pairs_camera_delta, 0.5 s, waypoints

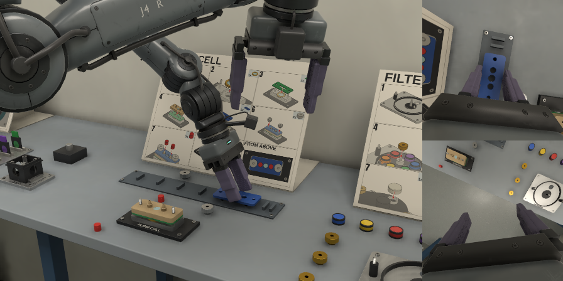R 86 -57 701, -9 85 52, 99 5 9, 94. L 60 108 1086, 39 91 13, -49 32 -81, 43. Base. Camera 521, -3 -93 -36

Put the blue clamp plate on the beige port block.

R: position x=+0 y=+0 z=+0 | L: position x=-53 y=-39 z=-44 rotation rx=+0.1 ry=-0.1 rz=+0.1 grip=-5 | base forward=+0 left=+0 turn_left=+0.0
